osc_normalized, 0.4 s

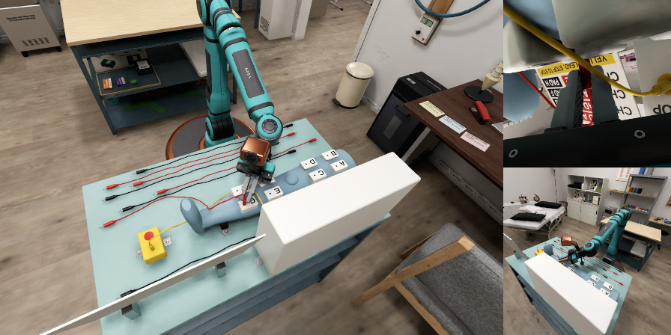R 623 -361 972, 41 -81 -42, 89 46 -1, 10. Base. Camera 900 -668 1651, -40 47 -79, 69 72 7

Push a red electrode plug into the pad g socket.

[-0.002, 0.002, -0.005, 0.013, 0.002, 0.001, 0.63, 0.000, 0.000, 0.000]
